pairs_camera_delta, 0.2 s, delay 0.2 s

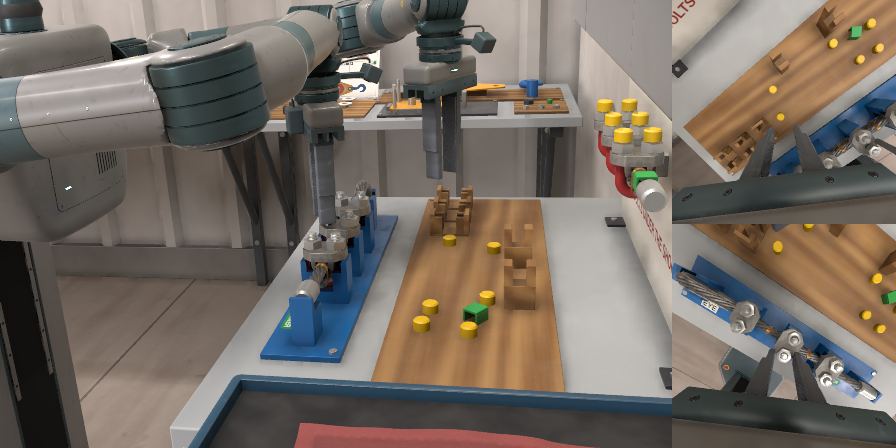R -17 -19 1133, 6 94 33, 21 31 -93, 32. L 167 -89 1198, 7 94 32, -67 28 -69, 35. Camera 447, -6 -94 -33

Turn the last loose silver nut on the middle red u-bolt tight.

R: position x=+0 y=+1 z=-1 rotation rx=-1.1 ry=-11.5 rz=-4.1 grip=-32 | L: position x=+0 y=+0 z=+0
